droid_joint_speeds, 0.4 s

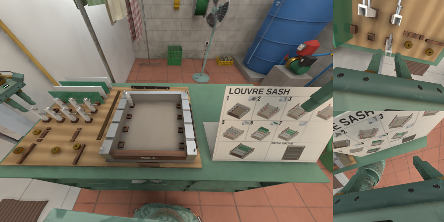R joints 158 73 -118 117 164 -134 93, 401 -363 1058, -1 -1 -100, -1 -100 1, 110. L joints 114 77 -104 61 128 -106 -68, 470 649 884, 0 0 -100, -100 -8 0, 32. Torso joints 216. Base. Head 5 50. Camera 198 7 1244, 64 6 -77, 9 -100 0

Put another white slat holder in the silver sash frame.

[0.00, 0.00, 0.00, 0.00, 0.00, 0.00, 0.00, 0.00, -0.17, -0.01, -0.01, -0.01, -0.05, 0.24, -0.12, 0.71, 0.000, 0.000, 0.000, 0.000, 0.00, 0.00]
